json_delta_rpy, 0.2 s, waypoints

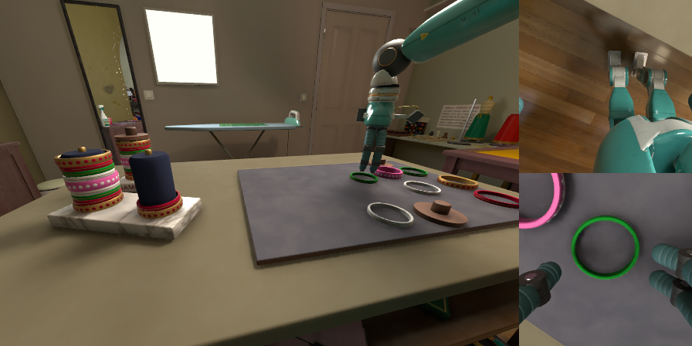R 389 -544 61, 1 0 -100, -49 87 0, 70, tips 0 -44 146, 12 43 147, -12 43 147. L 327 179 304, 0 0 -100, 0 -100 0, 126, tips 0 75 145, 12 -74 147, -12 -74 147. Base. Head -34 20. Camera 180 -52 191, 78 -53 -34, -56 -83 0

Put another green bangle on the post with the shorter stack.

{"right": {"position": {"x": 0.0, "y": 0.0, "z": -20.0}, "rotation": {"roll": 0.0, "pitch": 0.1, "yaw": 0.0}, "thumb": {"thumb_x": 0.0, "thumb_y": -0.3, "thumb_z": 0.0}, "index": {"index_x": 0.0, "index_y": -0.2, "index_z": 0.0}, "middle": {"middle_x": 0.0, "middle_y": 0.7, "middle_z": 0.0}}, "left": {"position": {"x": 0.2, "y": -0.1, "z": -0.1}}, "base": {"forward": 0.0, "left": 0.1, "turn_left": 0.0}, "head": {"pan": 0.2, "tilt": -0.1}}
